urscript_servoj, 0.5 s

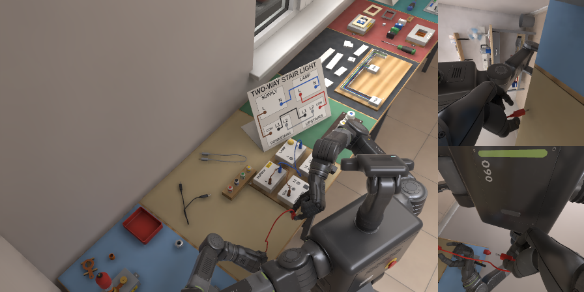R joints 82 16 -55 130 114 -59 -78, 171 110 316, 11 81 -57, -99 13 0, 2, tips 17 34 125, 16 56 126, 7 45 63, -10 43 56, -22 42 51. L joints 58 86 -86 127 134 -71 -164, 190 214 51, 12 -73 -67, 97 22 -6, 16, tips 15 -25 124, 15 -68 125, 6 -44 74, -10 -40 66, -22 -39 59. Torso joints 273. Base. Camera -217 588 1379, 55 -30 -78, -51 -86 -3
servoj([1.4380, 0.2855, -0.9678, 2.2706, 1.9932, -1.0225, -1.3654]) # right
rq_move(250) # right
set_thumb([0.017, 0.034, 0.125]) # right
set_index([0.016, 0.056, 0.126]) # right
set_middle([0.007, 0.045, 0.063]) # right
set_ring([-0.010, 0.043, 0.056]) # right
set_little([-0.022, 0.042, 0.051]) # right
servoj([1.0201, 1.5075, -1.4929, 2.2115, 2.3351, -1.2320, -2.8667]) # left
rq_move(213) # left
set_thumb([0.015, -0.025, 0.124]) # left
set_index([0.015, -0.068, 0.125]) # left
set_middle([0.006, -0.044, 0.074]) # left
set_ring([-0.010, -0.040, 0.066]) # left
set_little([-0.022, -0.039, 0.059]) # left
set_torso([0.273])
set_base([0.000, 0.000, 0.0000])

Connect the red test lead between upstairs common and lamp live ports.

rq_move(255) # right
set_thumb([0.017, 0.044, 0.122]) # right
set_index([0.018, 0.045, 0.122]) # right
set_ring([-0.010, 0.043, 0.055]) # right
servoj([0.9874, 1.4620, -1.5121, 2.2102, 2.3124, -1.1495, -2.8564]) # left
rq_move(212) # left
set_index([0.015, -0.069, 0.125]) # left
set_middle([0.006, -0.044, 0.073]) # left
set_ring([-0.010, -0.040, 0.065]) # left
set_little([-0.021, -0.039, 0.059]) # left
